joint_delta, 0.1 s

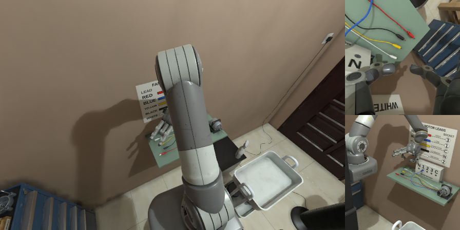R joints -5 32 -24 115 -119 -64 18, 519 -11 139, -4 40 -91, -65 69 33, 31, tips 0 -28 158, 30 124 157, 0 26 160, -30 122 159. Torso joints 908. Base. Camera 14 129 857, 64 -24 -73, -35 -94 0

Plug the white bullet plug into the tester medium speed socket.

R406519508507421648451499t500500500i500500500m500500500r500503497 B500500500
